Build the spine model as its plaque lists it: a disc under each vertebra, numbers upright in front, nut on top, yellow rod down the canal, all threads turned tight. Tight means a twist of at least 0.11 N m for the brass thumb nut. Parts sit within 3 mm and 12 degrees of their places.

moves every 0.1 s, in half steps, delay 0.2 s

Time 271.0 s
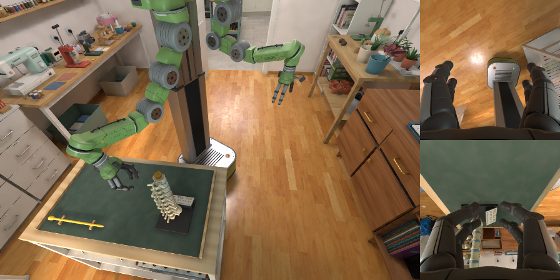C546 R393673362541591494516500599035t519474647i518526647m482526647r482474646e415624426 L587653484500600500437500423126t518574647i518426647m482426647r482574647e529607533

B454446499
B453446500
B454447500
B455449500
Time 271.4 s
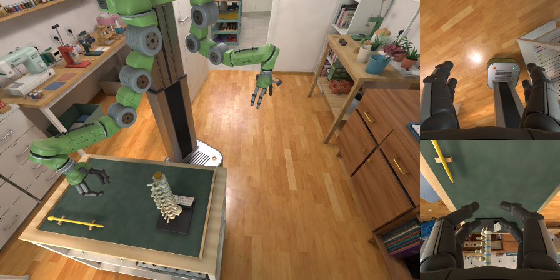C546 R362672356541591494516500599035t519474647i518526647m482526647r482474646e384624421 L556653479500600500437500423126t518574647i518426647m482426647r482574647e498607527

B457450499
B459453499
B462456500
B465460500
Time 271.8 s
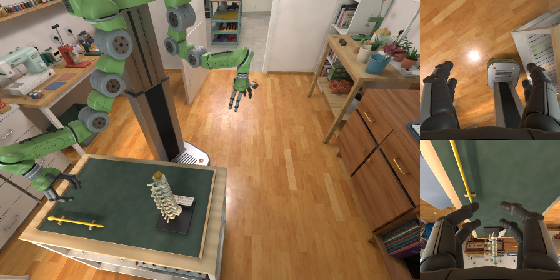C546 R329673351541591493516500599035t519474647i518526647m482526647r482474646e355624416 L524653473500600500436500423126t518574647i518426647m482426647r482574647e469607522

B468462500
B471466500
B475471500
R503498501 B479476499
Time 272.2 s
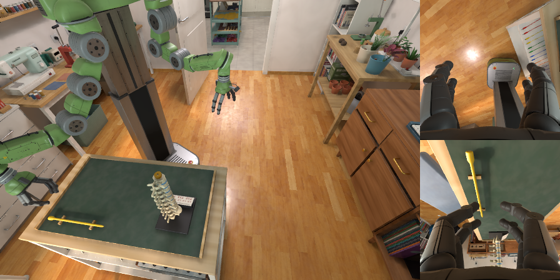C546 R311673348541591493516500599035t519474647i518526647m482526647r482474646e333624412 L505653470500600500437500423126t518574647i518426647m482426647r482574647e448607518

B483481500
B487486500
B492491500
hold
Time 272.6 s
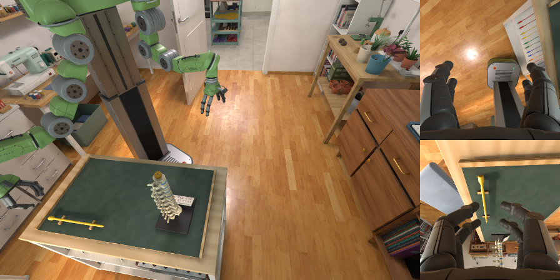C546 R299673346541591493516500599035t519474647i518526647m482526647r482474646e322624410 L493653468500600500436500423126t518574647i518426647m482426647r482574647e436607516

hold
hold
hold
hold
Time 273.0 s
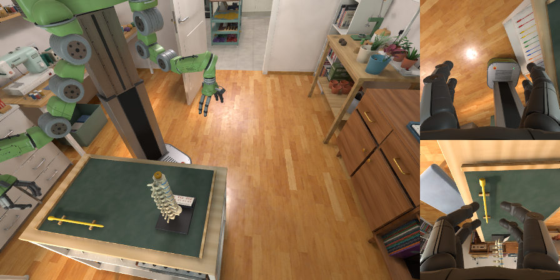C546 R298672346541591493516500599035t519474647i518526647m482526647r482474646e320624410 L493653468500600500436500423126t518574647i518426647m482426647r482574647e435607516

hold
hold
hold
hold
